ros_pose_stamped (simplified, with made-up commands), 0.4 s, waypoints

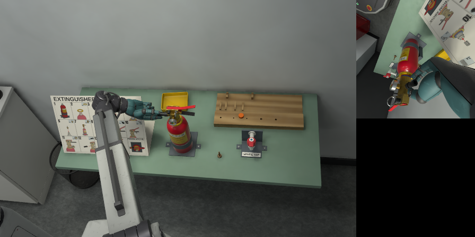R 613 162 268, 17 -99 0, 31 5 -95, 25, tips 15 27 122, 23 68 123, 7 67 123, -9 32 78, -18 32 70. Base. Camera -136 -367 1557, 48 28 -83, 29 -94 -15
pose: {position: {x: 0.6128, y: 0.1619, z: 0.2678}, orientation: {x: 0.053, y: 0.704, z: -0.688, w: 0.169}}
gripper: {position: 0.0254}
thumb: {thumb_x: 0.0147, thumb_y: 0.0271, thumb_z: 0.1224}
index: {index_x: 0.0234, index_y: 0.0675, index_z: 0.1231}
middle: {middle_x: 0.0067, middle_y: 0.0675, middle_z: 0.1233}
ring: {ring_x: -0.0086, ring_y: 0.0317, ring_z: 0.0782}
little: {little_x: -0.0178, little_y: 0.0319, little_z: 0.0697}
base: {forward: 0.0000, left: 0.0000, turn_left: 0.000}

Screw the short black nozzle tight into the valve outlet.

pose: {position: {x: 0.6145, y: 0.1598, z: 0.2679}, orientation: {x: 0.051, y: 0.703, z: -0.692, w: 0.155}}
gripper: {position: 0.0093}
thumb: {thumb_x: 0.0148, thumb_y: 0.0358, thumb_z: 0.1214}
index: {index_x: 0.0235, index_y: 0.0587, index_z: 0.1221}
middle: {middle_x: 0.0067, middle_y: 0.0586, middle_z: 0.1223}
ring: {ring_x: -0.0090, ring_y: 0.0308, ring_z: 0.0770}
little: {little_x: -0.0181, little_y: 0.0319, little_z: 0.0696}
base: {forward: 0.0002, left: 0.0001, turn_left: 0.000}
